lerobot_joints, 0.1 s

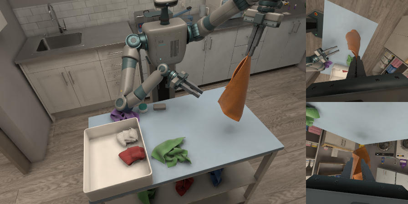R joints 49 25 -55 140 -164 78 45, 575 34 1039, 75 58 -31, -61 79 -1, 30. L joints 134 18 -120 48 139 -96 145, 713 179 1331, 13 -23 -96, 88 47 0, 3. Torso joints 664. Base. Camera 1363 -399 1761, -74 15 -66, 26 96 -7
{"right_j1.pos": 48.5, "right_j2.pos": 24.8, "right_j3.pos": -54.6, "right_j4.pos": 139.9, "right_j5.pos": -163.9, "right_j6.pos": 78.4, "right_j7.pos": 44.8, "right_grip.pos": 24, "left_j1.pos": 134.1, "left_j2.pos": 18.2, "left_j3.pos": -120.0, "left_j4.pos": 47.9, "left_j5.pos": 138.5, "left_j6.pos": -95.8, "left_j7.pos": 144.6, "left_grip.pos": 2, "t1.pos": 664.1, "forward.pos": 0.0, "left.pos": 0.0, "turn_left.pos": 0.0}

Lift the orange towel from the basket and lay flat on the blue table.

{"right_j1.pos": 48.2, "right_j2.pos": 24.7, "right_j3.pos": -54.4, "right_j4.pos": 139.9, "right_j5.pos": -164.1, "right_j6.pos": 78.3, "right_j7.pos": 44.7, "right_grip.pos": 24, "left_j1.pos": 134.0, "left_j2.pos": 18.1, "left_j3.pos": -120.0, "left_j4.pos": 47.6, "left_j5.pos": 138.5, "left_j6.pos": -95.9, "left_j7.pos": 144.6, "left_grip.pos": 2, "t1.pos": 663.6, "forward.pos": 0.0, "left.pos": -0.1, "turn_left.pos": 0.0}
